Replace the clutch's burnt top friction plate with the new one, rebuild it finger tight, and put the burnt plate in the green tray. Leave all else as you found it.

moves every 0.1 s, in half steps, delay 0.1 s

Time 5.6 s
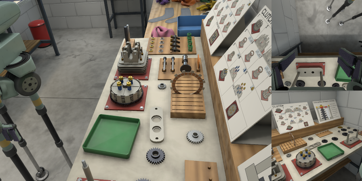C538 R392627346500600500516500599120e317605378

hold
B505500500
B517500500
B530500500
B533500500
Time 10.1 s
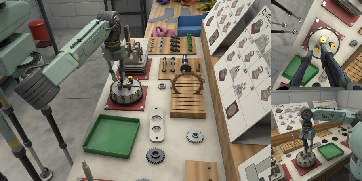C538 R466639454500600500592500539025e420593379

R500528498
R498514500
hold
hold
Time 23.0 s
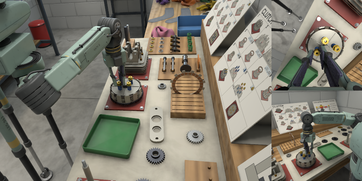C538 R466643454500600500592500540018e420596377

hold
hold
hold
hold
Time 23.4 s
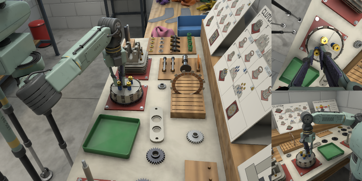C538 R467643454500600500592500538016e420597377

R498500500500492500500
R498500500500452500500
R498498500500408500500
R500500500500386500500e519532499
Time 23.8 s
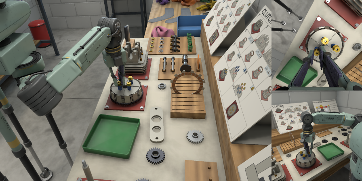C538 R467643454500600500586500551016e422599377

R498500500500380500500e510518500
R498500500500380500500e502504500
R498500500500380502500e498498500
R498500500500380502500e500498500
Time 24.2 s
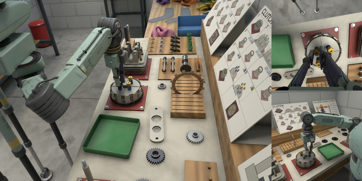C538 R467643454501600500519500598016e424604377

R498500500500382500500e500498502
R498500500500380500500e501500502
R499500498498380500500e504506501
R499500498498380500500e500498500
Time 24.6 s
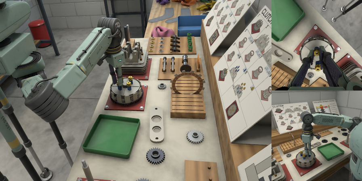C538 R467643454500600501436500577016e424604377

R499500498498382500500e496490501
R499500498498380500500e502502500
R499500498498380500500e500502500
R499500498500380500500e496496499
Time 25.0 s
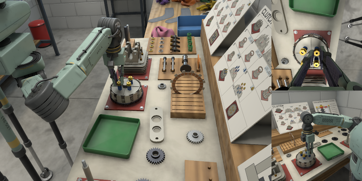C538 R466643454500600500401500489016e424604377

R499500498500380500500e498498500
R500500498498382500500e498496500
R500500498498382500500e502502500
R500500498500382500500e502504500
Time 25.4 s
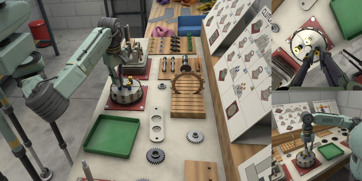C538 R466643454500600500436500423016e424604377

R500500498500384500500e498496500
R500500498500384500500e502502500
R500500498500380500500e502504500
R500500498500382500500e510520500
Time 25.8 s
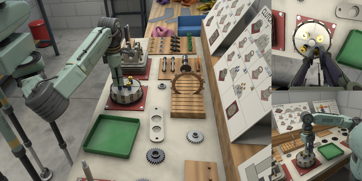C538 R466643454500600500518500402016e425604377

R500500498500390500500
R500500500500430500500
R500500500500476500500e506508501
hold
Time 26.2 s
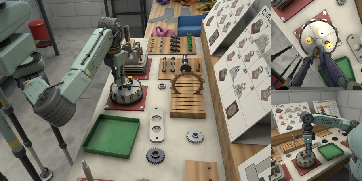C538 R466643454500600500580500440016e428610377

hold
R500500500500548500510e486474499
R500500500500596500507
R500500500500616500500e467444500
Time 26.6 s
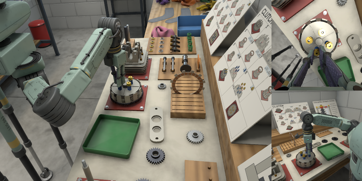C538 R466643454500600500564500423019e425605377

R500500500500618500500
R500498498500618500500e466444504
R500498500500618500500e481468503
R500500500500616500500e496496499
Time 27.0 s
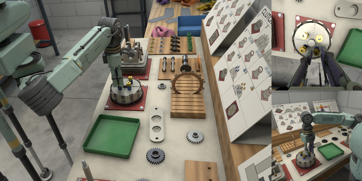C538 R466643454499600500493500400026e420596377

R502500500500616498500e500502498
R500500500500616500500e498498500
R500500500500616500500e502504500
R500500500500620500500e502504500
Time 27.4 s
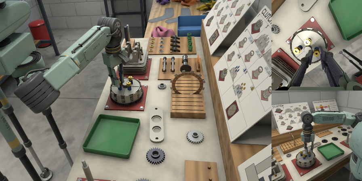C538 R466643454500600500420500440023e419595377

R500500500500618500500e500496502
R500500500500618500500e500500500
R500500500500618500500e504504501
R500500500500618500500e500500500
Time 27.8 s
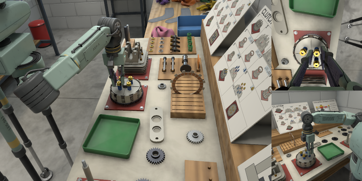C538 R466643454500600500406500533023e420596377

R500500500500618500500e500498500
R500500500500618500500e502504499
R500500500500616500500e500500500
R500500500500614500500e500498502
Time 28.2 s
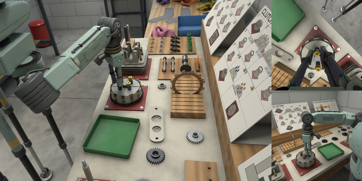C538 R466643454500600500455500590023e420596377

R500500500500618500500e502504500
R500500500500618500500e502504499
R500500500500618500500e498496500
R500500500500618500500e500500500
